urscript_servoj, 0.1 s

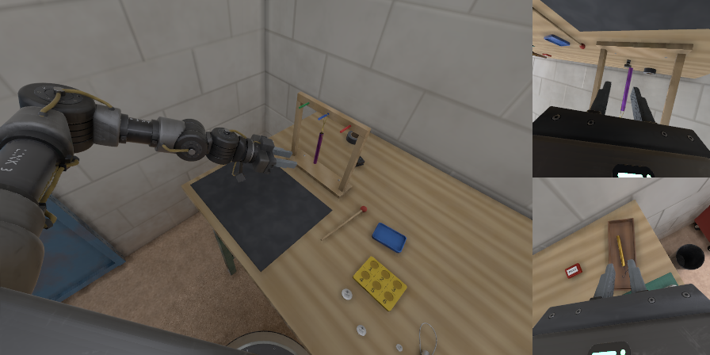R joints 86 120 -87 82 -55 -7 -77, 178 -897 169, 35 -47 -81, -80 -60 0, 24. L joints 87 35 -116 98 2 0 -97, 617 47 125, 38 -82 -43, 91 42 0, 36. Torso joints 727. Camera 126 16 597, 65 13 -75, 20 -98 0
servoj([1.4947, 2.0947, -1.5247, 1.4297, -0.9513, -0.1181, -1.3375]) # right
rq_move(200) # right
servoj([1.5127, 0.6076, -2.0284, 1.7075, 0.0367, -0.0013, -1.6915]) # left
rq_move(172) # left
set_torso([0.727])

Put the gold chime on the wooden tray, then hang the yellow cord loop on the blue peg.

servoj([1.5174, 0.6278, -2.0303, 1.7329, 0.0343, -0.0017, -1.6974]) # left
